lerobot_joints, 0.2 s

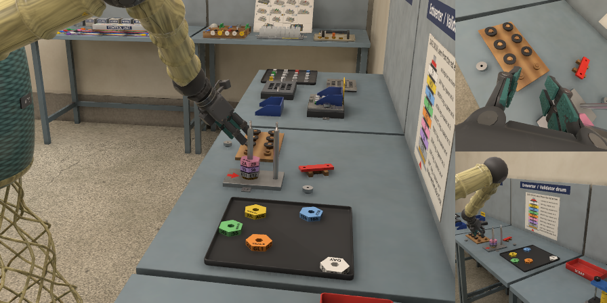R joints 115 11 53 112 -131 -39 93, 724 184 95, 54 39 -75, 58 -82 0, 48. Torso joints 659. Base. Camera 799 -1257 591, -7 93 -36, 100 7 -1
{"j1.pos": 115.3, "j2.pos": 11.1, "j3.pos": 53.1, "j4.pos": 111.9, "j5.pos": -130.8, "j6.pos": -39.2, "j7.pos": 92.8, "grip.pos": 43, "t1.pos": 659.1, "forward.pos": 0.0, "left.pos": 0.0, "turn_left.pos": 0.0}

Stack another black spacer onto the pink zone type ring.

{"j1.pos": 113.6, "j2.pos": 6.0, "j3.pos": 52.9, "j4.pos": 103.7, "j5.pos": -127.7, "j6.pos": -35.3, "j7.pos": 88.8, "grip.pos": 42, "t1.pos": 659.1, "forward.pos": 0.0, "left.pos": 0.0, "turn_left.pos": 0.0}
